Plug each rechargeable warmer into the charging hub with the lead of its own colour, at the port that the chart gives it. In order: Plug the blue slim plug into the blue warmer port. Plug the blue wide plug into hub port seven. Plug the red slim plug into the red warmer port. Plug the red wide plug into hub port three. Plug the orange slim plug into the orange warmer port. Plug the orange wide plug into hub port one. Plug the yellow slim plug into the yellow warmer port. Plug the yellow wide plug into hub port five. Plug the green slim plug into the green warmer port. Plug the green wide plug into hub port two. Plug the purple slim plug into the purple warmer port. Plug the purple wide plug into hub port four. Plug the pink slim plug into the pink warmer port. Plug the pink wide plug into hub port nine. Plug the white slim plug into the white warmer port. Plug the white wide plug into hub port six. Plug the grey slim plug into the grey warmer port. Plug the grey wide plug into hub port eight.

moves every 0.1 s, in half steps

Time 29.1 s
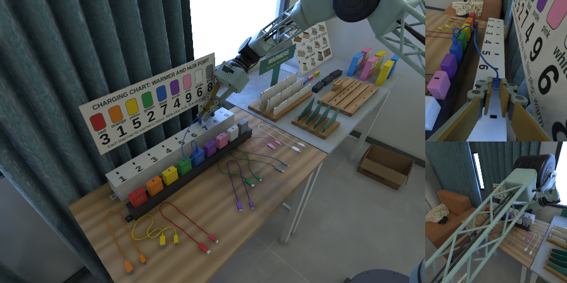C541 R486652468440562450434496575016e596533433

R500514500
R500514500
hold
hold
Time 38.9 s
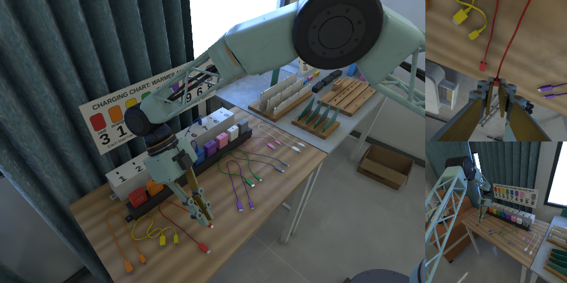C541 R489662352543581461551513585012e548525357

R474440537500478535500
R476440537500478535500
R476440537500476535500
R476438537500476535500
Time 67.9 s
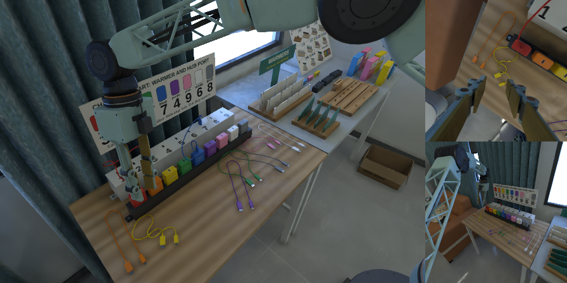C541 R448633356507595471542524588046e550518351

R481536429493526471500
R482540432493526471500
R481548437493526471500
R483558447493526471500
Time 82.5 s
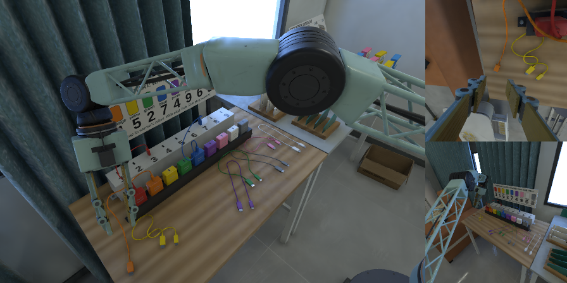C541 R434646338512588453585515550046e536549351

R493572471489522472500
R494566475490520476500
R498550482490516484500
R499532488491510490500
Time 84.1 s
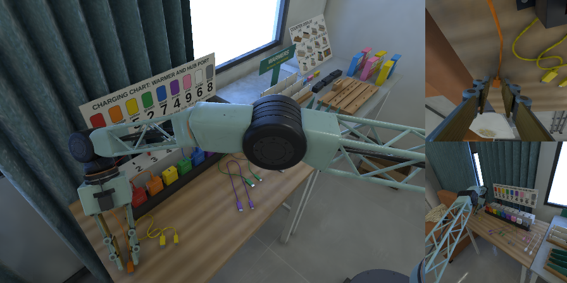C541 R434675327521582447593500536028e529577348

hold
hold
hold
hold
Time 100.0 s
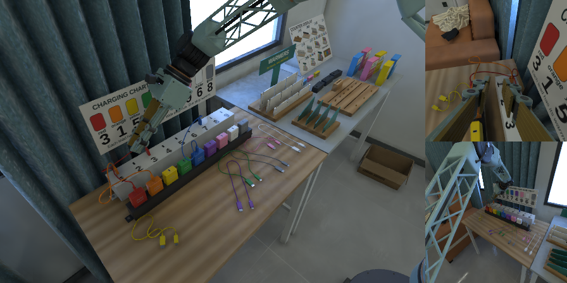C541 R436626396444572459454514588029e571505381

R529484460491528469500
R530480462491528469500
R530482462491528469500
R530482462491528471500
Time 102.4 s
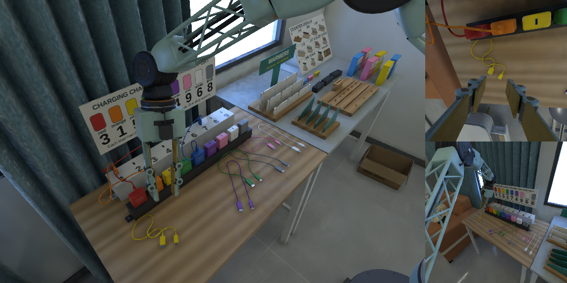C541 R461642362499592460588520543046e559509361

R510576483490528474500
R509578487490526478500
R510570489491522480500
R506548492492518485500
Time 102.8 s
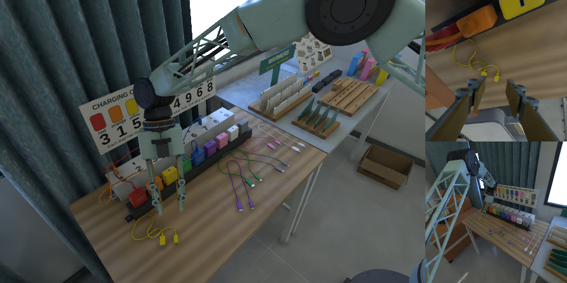C541 R463657359507589454597505524046e552522364

R503532495496512491500
R503514497
hold
hold
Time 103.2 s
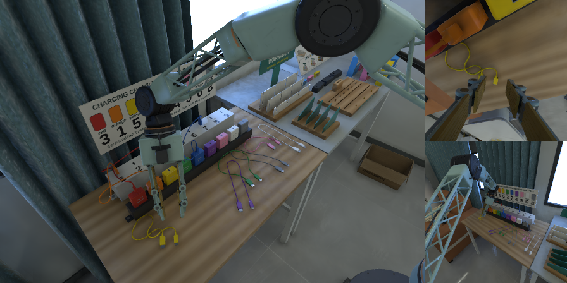C541 R464662358509587451599500517046e550526365

hold
R502510491500500500478
R504522481
R506542464
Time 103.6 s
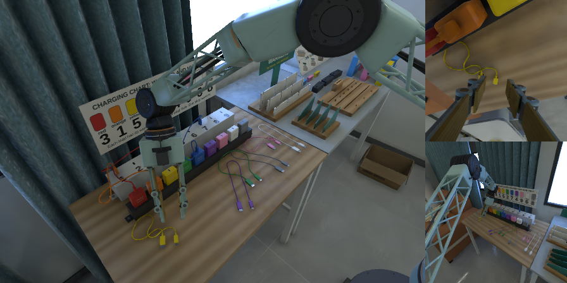C541 R465664356509587451599500517046e550526364

R506552455
R507552459
R505542470
R503526485
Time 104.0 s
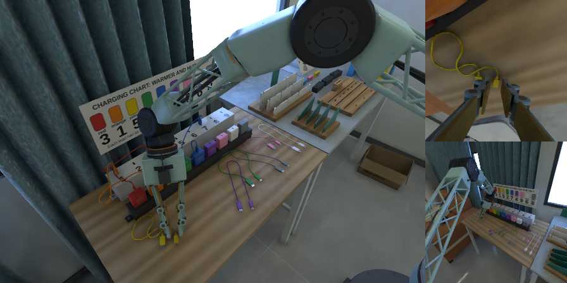C541 R466674349509587451598500517024e547529361

R501514494
R500504500
hold
R500504500500500500490
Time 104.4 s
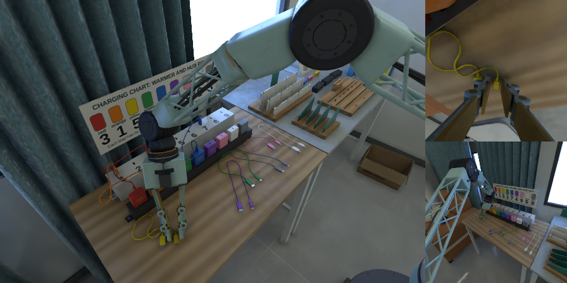C541 R466676348509587451599500517024e547529361

R500504500500500500490
R500504500500500500490
R500502500500500500490
R500502500500500500493
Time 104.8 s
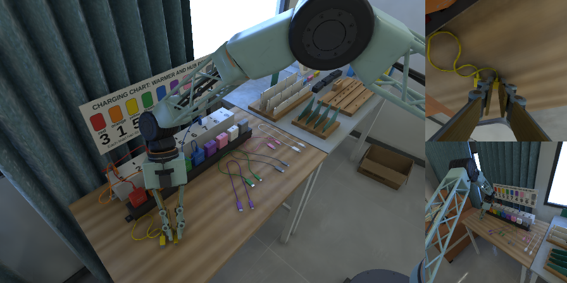C541 R466676348508587451599500517012e547529361

R500502500500500500494
R500502500500500500494
R500502500500500500494
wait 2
R500492500500498502500
R500482500501494506500
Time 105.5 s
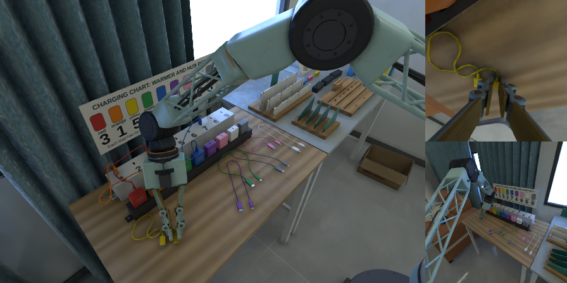C541 R466676348508587451598500517012e547529361

R501466504505490511500
R500458508506484517500
R502454516507480521500
R499456523510476524500
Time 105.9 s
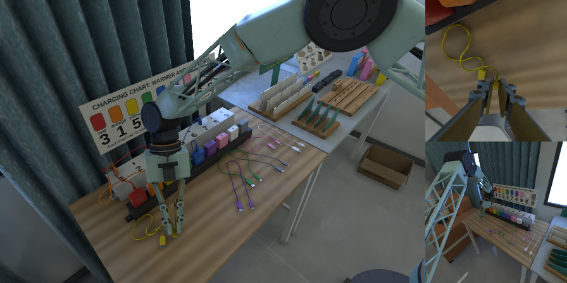C541 R466668350503589455595511528012e552520359

R500460527510474526500
R501462529511474528500
R499464531511474528500
R500464533511474528500
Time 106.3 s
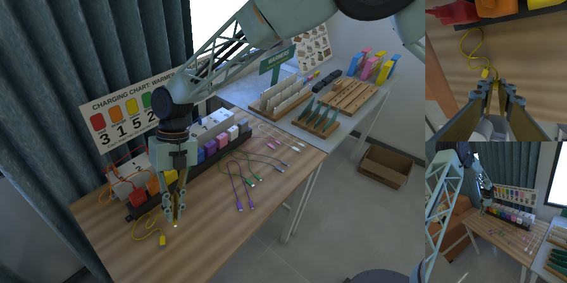C541 R466660355493591460585527546012e559508359

R499466531511474528500
R499466531509474529500
R500466533509474529500
R500466535509474529500
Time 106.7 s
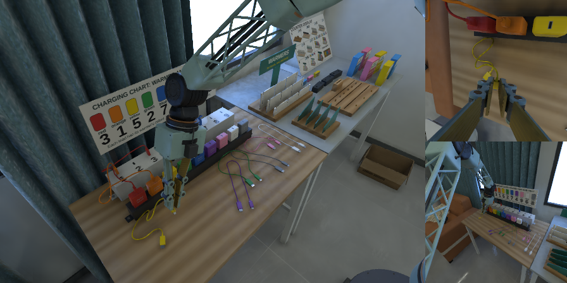C541 R465653362481591464567539563012e566500361

R502466533511474528500
R500466533511474530500
R500468533511474530500
R500468533509474529500
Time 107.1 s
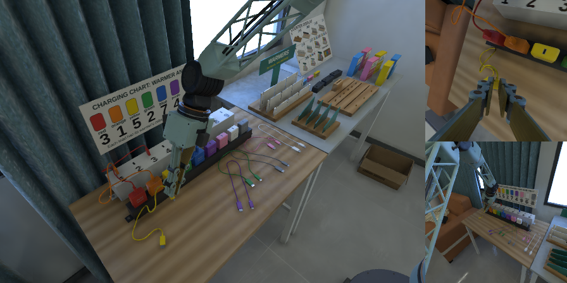C541 R466646369468588466545546577012e573493363

R501474531509474529500
R501478531509472529500
R505484528509472529500
R504490526509474529500
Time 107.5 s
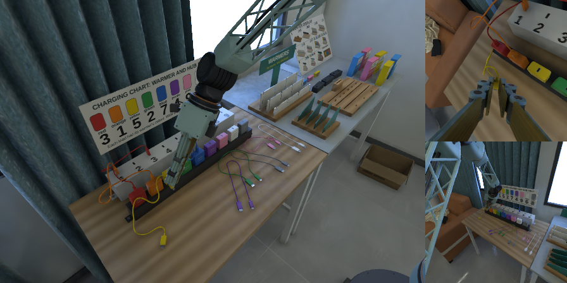C541 R466642375458583464519546586012e578489368

R506494525508474531500
R506496525508474531500
R505496528509472531500
R504496526509472529500
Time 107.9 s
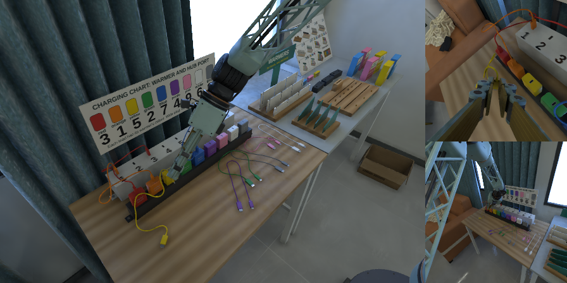C541 R467641380448576461493542591012e581490374

R504496526509472529500
R506496525507474529500
R504496526508474531500
R504498524508472531500
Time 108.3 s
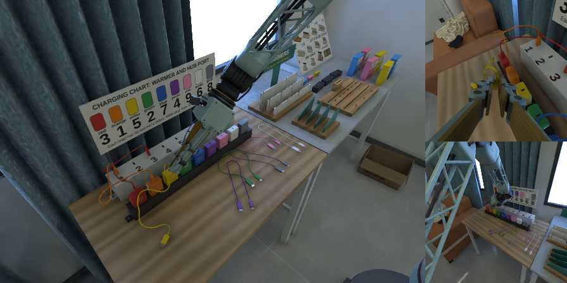C541 R468639385441567455468532589012e582493382

R501502522509472531500
R499504523509472531500
R497504521507474529500
R497508521507474529500
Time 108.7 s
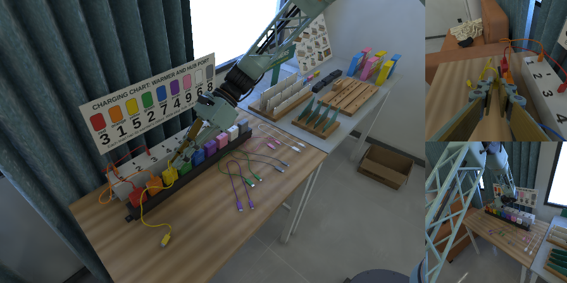C541 R468640390438558447445516582012e582500390

R495510520507476527500
R492514525506478525500
R484520527505484519500
R478524528501490512500
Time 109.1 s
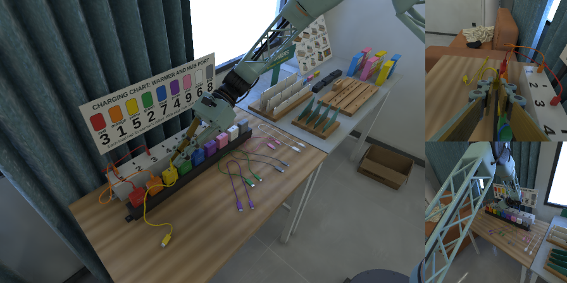C541 R466643395438551440431502573012e579510398

R475524525499496506500
R480520521
R489514513
R496508507
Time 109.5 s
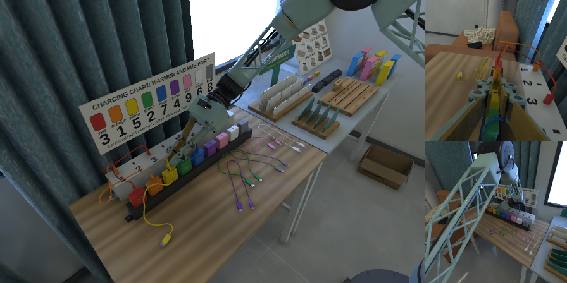C541 R462647399439549438429501571012e576518402

hold
hold
hold
hold
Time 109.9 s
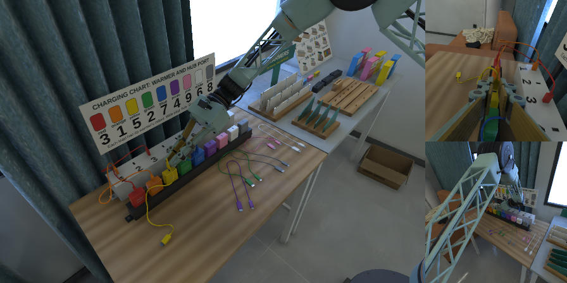C541 R462647399438549439430500571012e576518402

hold
R500504500
R500508500
R498514500
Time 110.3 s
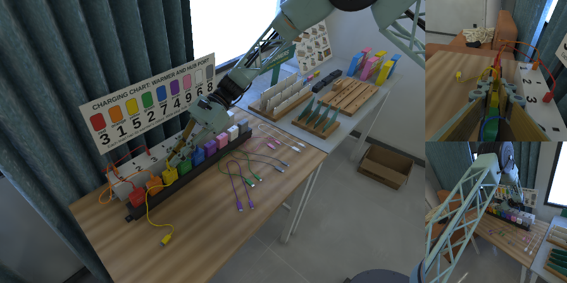C541 R462648399438549439430500571012e576518402

R500514500
R500514500
R500516498
hold
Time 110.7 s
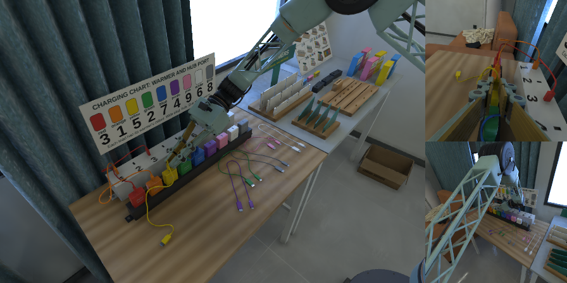C541 R462650399437548438430500571012e575520403

hold
hold
R500512498
R500514498
R500516498
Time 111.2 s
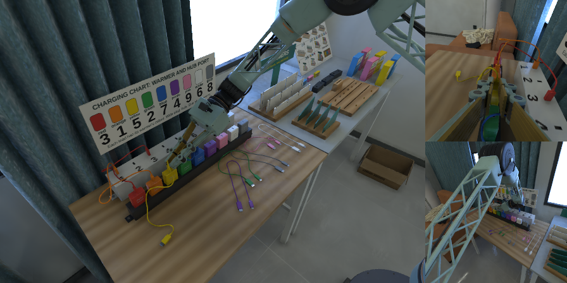C541 R462650399437548438430500571012e575520404

R498516499
R500512500
hold
hold
R500510498
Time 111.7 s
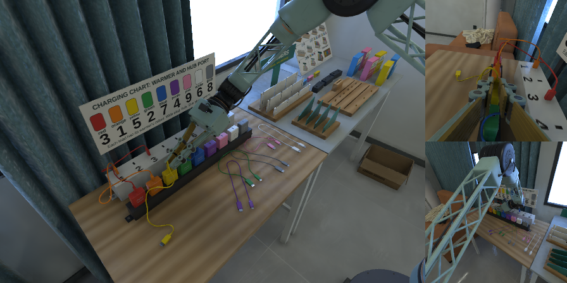C541 R462651399437548438430500571012e575521404

R500506498
R500504498
R498502500502500500513
R498502500502500500500
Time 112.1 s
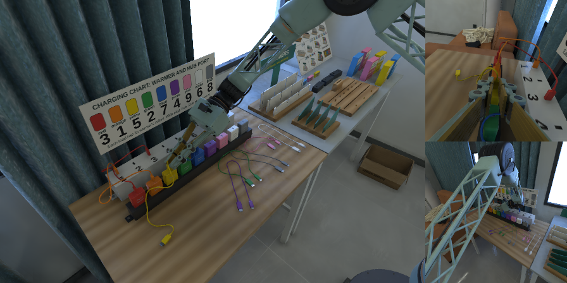C541 R462651399438548439430500571012e575520403

hold
R500498498
hold
R508494506
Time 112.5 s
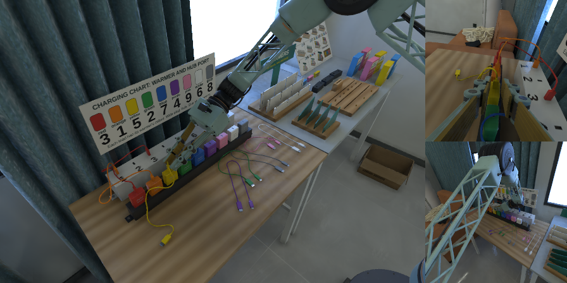C541 R462651399438549439430500571025e575520403

R515490513
R529478528
R538470538
R538470538
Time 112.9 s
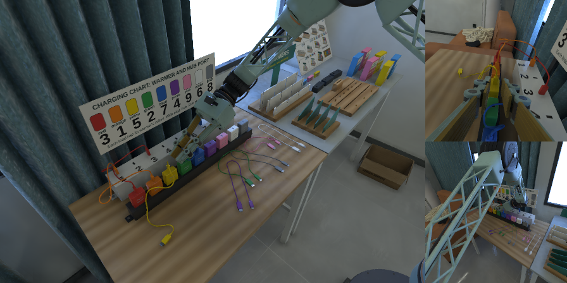C541 R467647404437549439430499572025e579516405

R529476528
R515490513
R505496505
hold
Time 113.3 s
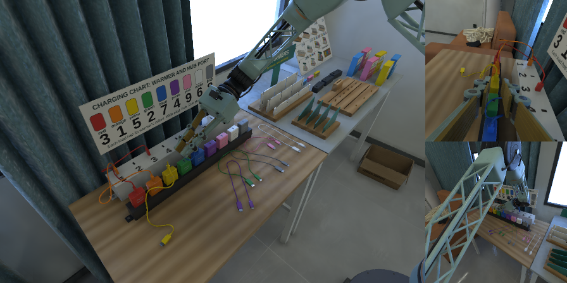C541 R471643408437549439430500572025e583514407

hold
R499498496497502497500
R501496494494506493500
R501490487491512490500
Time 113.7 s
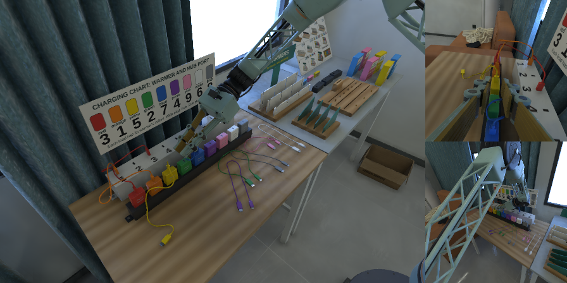C541 R471643407437549439432504573025e583514407

R502484483486516485500
R501478479483520479500
R501478477480522476500
R500478475480524476500
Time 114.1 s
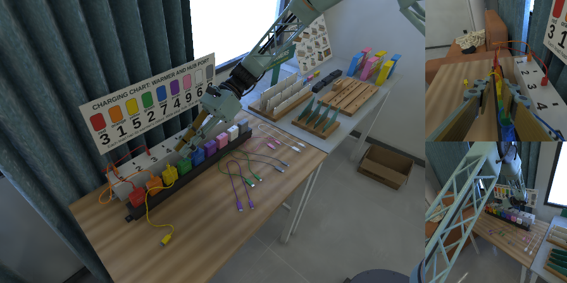C541 R471639403436551443446523581025e584507402

R500478475480524476500
R502474475480524476500
R503476477481522474500
R502476475479522474500
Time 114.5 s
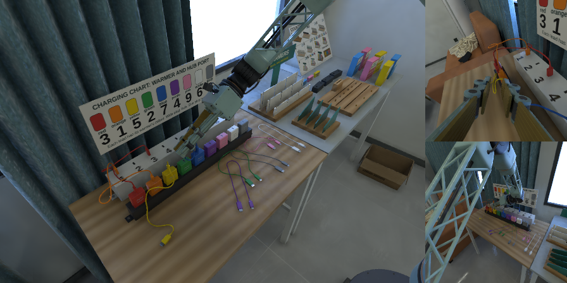C541 R471635398435554446463540584025e586500396

R500476475480522476500
R500478475480524476500
R501482477480524476521
R499488478480524476500
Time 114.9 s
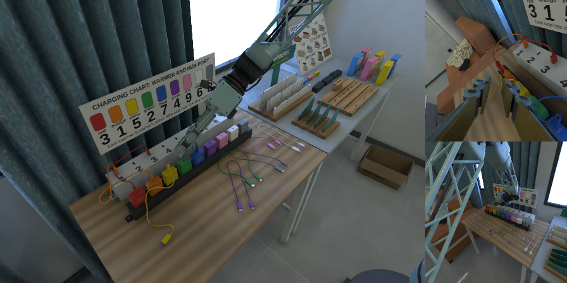C541 R472630393435557449486557581026e588493390

R498494476479522474500
R498502474479522474500
R499506478482522476500
R499510478480524476500
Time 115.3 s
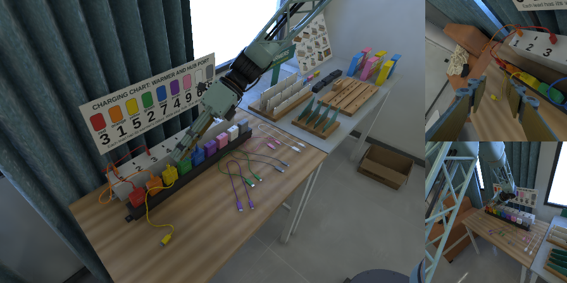C541 R471630388438562452514569571046e588490385

R498510476480524476500
R498512476480524476500
R499510478482524476500
R499510478480524476500
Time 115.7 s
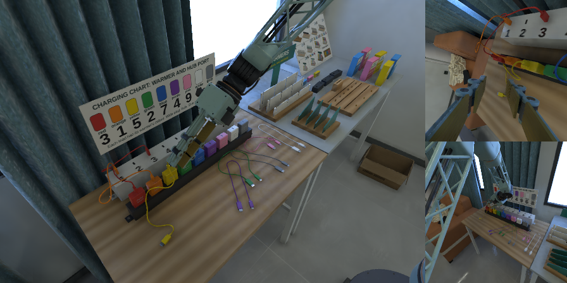C541 R471632383440565453538574555046e587489381

R498510476480524476500
R497512478480524476500
R497510478480524476500
R498510476480522476500
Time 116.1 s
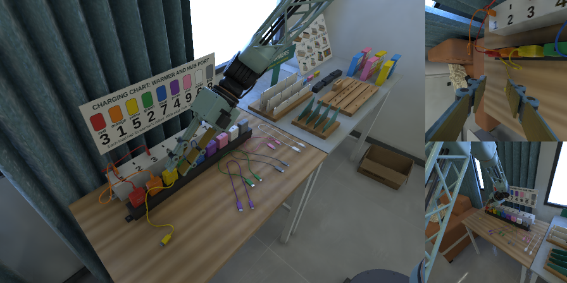C541 R470635379443568453558573536046e585488378

R498510476480522476500
R497510478480524476500
R497512478480524476500
R497510478480524476500
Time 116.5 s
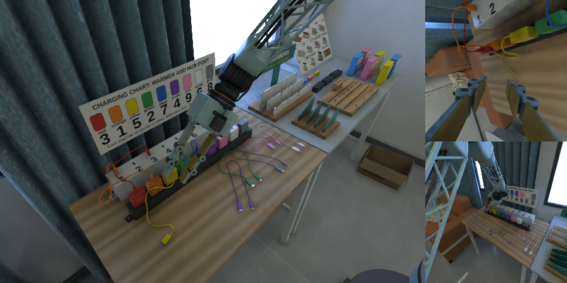C541 R470637374447571453575565514046e583489375

R497512478480524476500
R499510478480524476500
R499512478480522476500
R499512478480522476500
